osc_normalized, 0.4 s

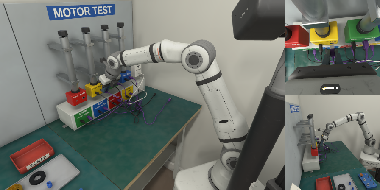R 595 428 176, 43 28 -86, 55 -84 0, 14. Base. Camera -269 484 616, 83 -26 -49, -30 -95 0

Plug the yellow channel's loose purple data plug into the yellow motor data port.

[0.051, 0.036, -0.002, 0.000, 0.000, 0.000, 1.00, 0.000, 0.000, 0.000]
